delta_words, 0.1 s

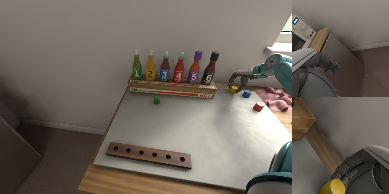R 483 401 580, -1 100 5, -18 -5 98, 27, tips 15 23 124, 24 64 126, 7 66 125. L -486 124 -90, 0 100 0, 58 0 -81, 96, tips 15 12 123, 21 -106 124, 4 -106 125. Base. Head -36 39. Camera 446, 0 63 78, 100 0 0

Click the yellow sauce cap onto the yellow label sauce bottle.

R right 0 close 17t501516497i499494498m500496498 B500500500
